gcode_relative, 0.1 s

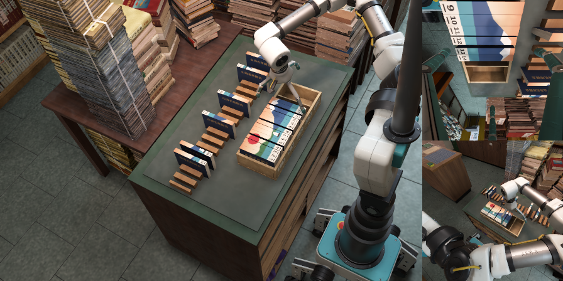R 450 -253 154, 0 -29 -96, 87 -48 15, 175, tips 0 -109 192, 94 55 192, -93 54 193. Base. Camera -18 717 1397, 40 -42 -81, -84 -52 -15

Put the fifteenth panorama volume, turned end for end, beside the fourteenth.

G91 G1 X20.0 Y15.2 Z-0.1
